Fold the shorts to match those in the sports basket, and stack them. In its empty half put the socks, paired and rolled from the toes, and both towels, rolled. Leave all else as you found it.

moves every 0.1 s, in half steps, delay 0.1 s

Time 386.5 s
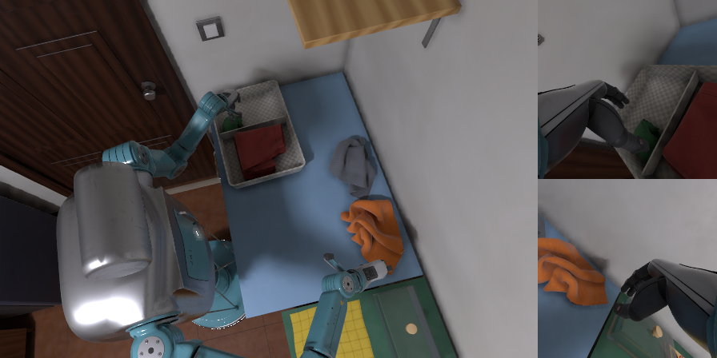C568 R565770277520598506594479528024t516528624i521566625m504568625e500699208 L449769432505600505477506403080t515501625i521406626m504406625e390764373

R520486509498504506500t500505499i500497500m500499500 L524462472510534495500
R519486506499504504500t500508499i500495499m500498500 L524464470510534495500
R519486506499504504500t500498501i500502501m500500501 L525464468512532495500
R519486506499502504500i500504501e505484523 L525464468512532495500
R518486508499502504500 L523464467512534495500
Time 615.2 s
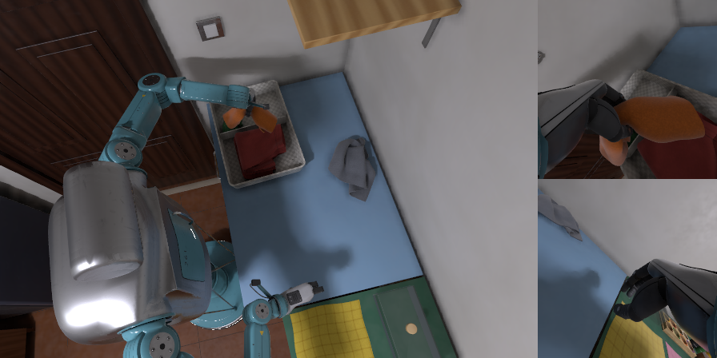C568 R513778262533594511589465530026t515526624i521567625m504568625e472722178 L465760425501599489502489401012t502468622i522444624m505436625e393712414

L474510576498482499500
L474510576498482499500
L474510576498482499500
L473510577498480499500
L474512576497482501500
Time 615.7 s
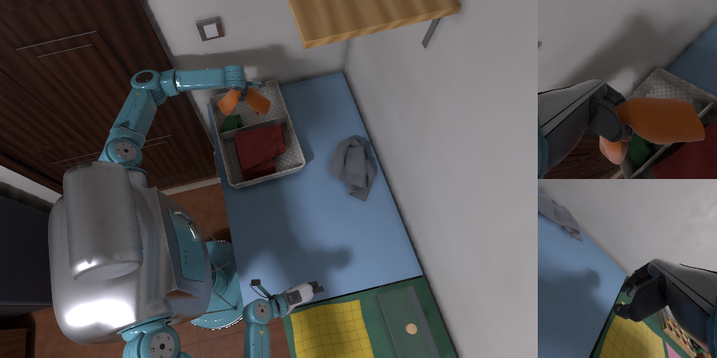C568 R513778262533594511589465530026t515526624i521567625m504568625e472722178 L458763445503599487517487402012t501467622i522444624m505437625e389710415

L479510560499486502500
L486508544500488500500
L493504523m500511496
L498500508i498513495
hold
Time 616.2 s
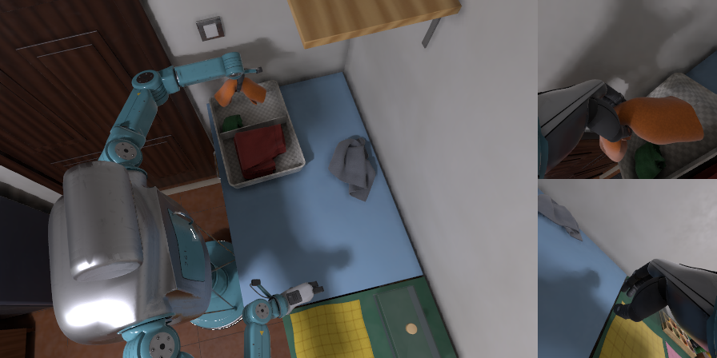C568 R513778262533594511589465530026t515526624i521567625m504568625e472722178 L454765457504599486527485405011t500467622i522445624m506437625e389710415

Lt517475493
Lt517475492m499512496
hold
Lt517474492i499513494
hold
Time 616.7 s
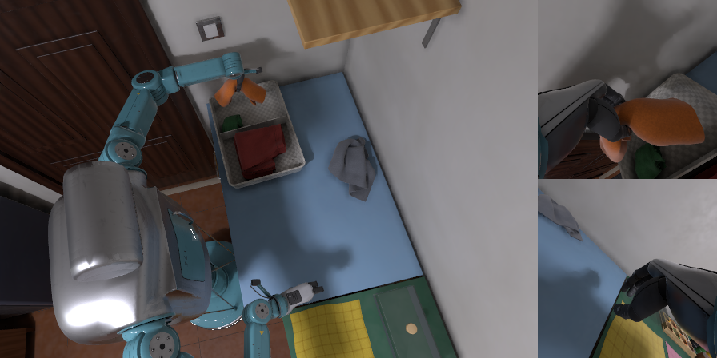C568 R513778262533594511589465530026t515526624i521567625m504568625e472722178 L454765457504599486527486405011t500467622i521446624m505437626e389710415

hold
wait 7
L500512500
L499526502
L499542504502498501500
L497552503
